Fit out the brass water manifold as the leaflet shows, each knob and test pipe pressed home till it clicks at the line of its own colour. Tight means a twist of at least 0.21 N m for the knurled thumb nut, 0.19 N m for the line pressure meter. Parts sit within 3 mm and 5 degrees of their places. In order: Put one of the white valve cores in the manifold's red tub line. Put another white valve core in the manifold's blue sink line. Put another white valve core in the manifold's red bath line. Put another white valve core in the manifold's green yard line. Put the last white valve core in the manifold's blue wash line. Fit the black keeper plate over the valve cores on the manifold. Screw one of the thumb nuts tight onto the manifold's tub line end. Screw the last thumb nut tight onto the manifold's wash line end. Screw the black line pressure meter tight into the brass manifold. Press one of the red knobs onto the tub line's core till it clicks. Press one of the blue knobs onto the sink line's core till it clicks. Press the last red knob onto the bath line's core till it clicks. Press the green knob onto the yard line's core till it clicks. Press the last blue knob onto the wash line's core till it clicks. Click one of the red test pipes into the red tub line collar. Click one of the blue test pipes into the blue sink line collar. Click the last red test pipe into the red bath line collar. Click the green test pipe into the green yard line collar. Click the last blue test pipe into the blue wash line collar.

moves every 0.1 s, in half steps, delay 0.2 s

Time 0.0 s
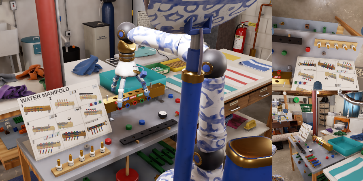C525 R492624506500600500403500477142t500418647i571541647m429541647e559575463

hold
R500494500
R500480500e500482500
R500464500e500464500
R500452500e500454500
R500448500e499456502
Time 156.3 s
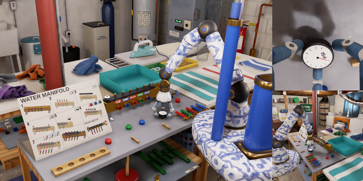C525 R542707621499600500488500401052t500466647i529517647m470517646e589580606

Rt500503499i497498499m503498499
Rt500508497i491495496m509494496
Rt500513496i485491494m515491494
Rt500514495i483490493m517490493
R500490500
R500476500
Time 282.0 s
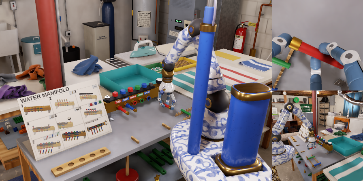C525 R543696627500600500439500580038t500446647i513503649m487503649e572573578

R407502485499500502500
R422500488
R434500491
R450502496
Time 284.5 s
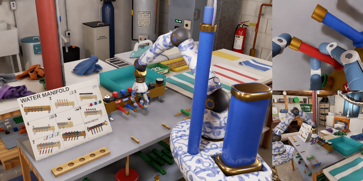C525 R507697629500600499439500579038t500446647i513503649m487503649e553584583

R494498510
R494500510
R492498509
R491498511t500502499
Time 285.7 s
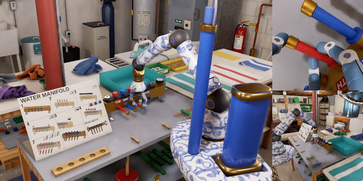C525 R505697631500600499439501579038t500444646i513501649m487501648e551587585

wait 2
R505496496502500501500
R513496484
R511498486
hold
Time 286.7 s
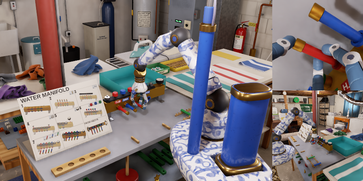C525 R507697630499600500439499579036t500453647i513509650m487509650e553584583

Rt500507500i508507500m491507500
Rt500510501m494504500
Ri501500499m499500499
Ri498497498m501498498
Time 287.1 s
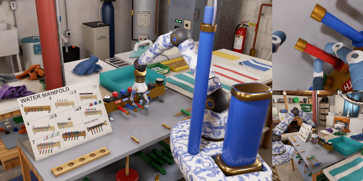C525 R507697629500600500439500579054t500437646i518512650m483511649e553584583

Rt500502500i498497497
Rt500501500m500499498
Rm500499499
hold
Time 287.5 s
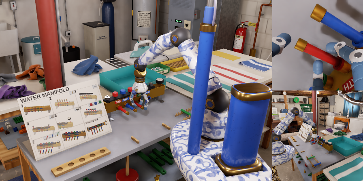C525 R507697629500600500439500579050t500445646i519512647m481512648e553584583

hold
R502484497
R509468494
R530462493
R554464497
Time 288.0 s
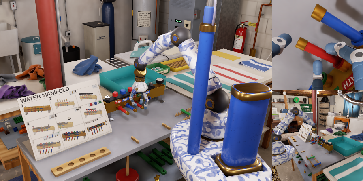C525 R507695629500600500439500579050t500446646i519512647m481511647e553584583

R582472498
R603480499
R617496499
R624510499
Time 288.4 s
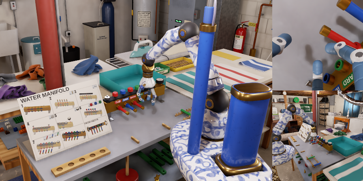C525 R521688628499600500439500579050t500446646i519512647m481511647e561577579

R627520499
R624526499
R617526499
R610522499
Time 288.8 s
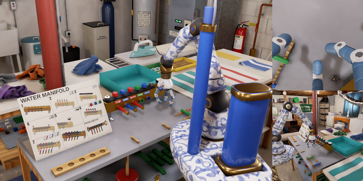C525 R547691628499600500439499579050t500446646i519512647m481511647e573571576

R598518499
R587516499
R574514500
R562512500
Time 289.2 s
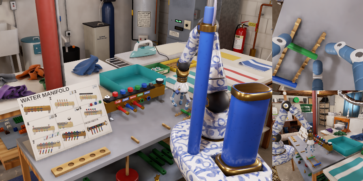C525 R569695627499600500439500579050t500446646i519512647m481511647e582570577

R543514499
R524516499
R509512501
hold
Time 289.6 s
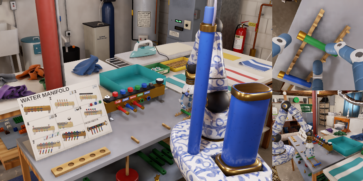C525 R581698627500600500439500579050t500446646i519512647m481511647e586570578

hold
hold
R500514500500502500500
R503528499
R502536501
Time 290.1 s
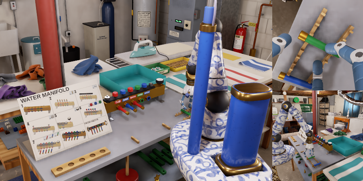C525 R581699627500600500439500579050t500446646i519512647m481511647e586571580

R500536500503500499500
R500532500
R501524498
R500512500
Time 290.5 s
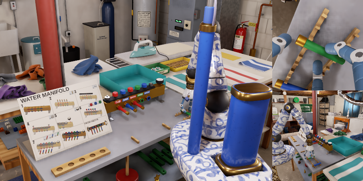C525 R581706627500600500439500580050t500446646i519512647m481511647e586574585

hold
hold
hold
Ri492495500m508495500
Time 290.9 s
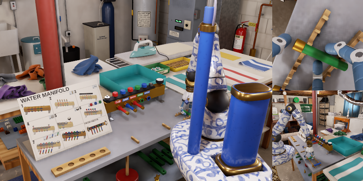C525 R581710627500600501439500580050t500446646i519512647m481511647e585576587

Ri488493499m512493499
Ri487492498m513492498
Ri486492495m515492495
Ri483492493m518493493
Ri483495493m517496493
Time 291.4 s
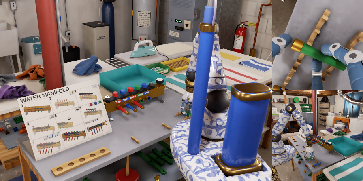C525 R581709627500600501439500579040t500446646i514506648m486506648e585576587

Ri483497493
Rt500501500
Rt500502500
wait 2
R500486500
R496470500
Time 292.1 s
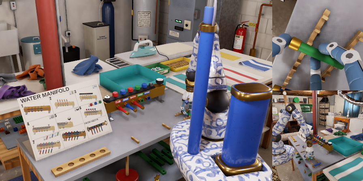C525 R581709627500600501439500580038t500445647i513503648m487503648e585576587

R474468500
R448474502
R420476506
R404476505
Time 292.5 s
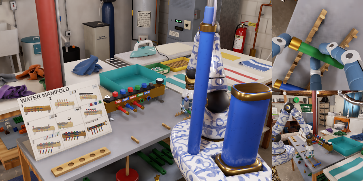C525 R579705627500600501439499580038t500445647i513503648m487503648e585573583

R390478505
R384482506499500502500
R387488506
R394490506
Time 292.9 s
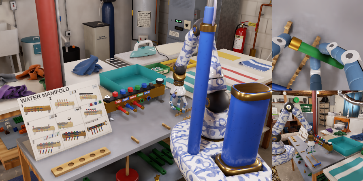C525 R560700628501600501439500580038t500445647i513503648m487503648e576573581

R407492504
R417492504499498502500
R430492505
R440494504
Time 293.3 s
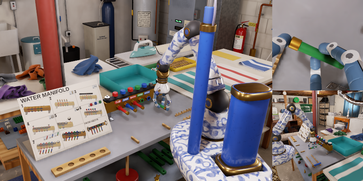C525 R537698630500600500439500580038t500445647i513503648m487503648e566576581

R455498507
R470502507
R484502506
hold
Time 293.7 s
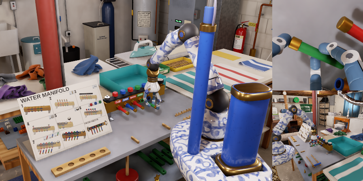C525 R525697631500600499439501579038t500445647i513503648m487503648e561579582

hold
hold
R499502502
R497502505
